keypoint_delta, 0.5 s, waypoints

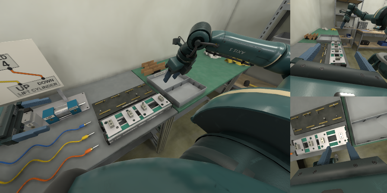R 122 273 421, -21 92 32, 85 0 53, 49. L -337 278 210, 88 7 47, 46 14 -88, 110. Base. Camera 1392, 0 69 73, 100 0 0

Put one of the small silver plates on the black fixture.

R460645591551518422549517426 L500500500 B500500500
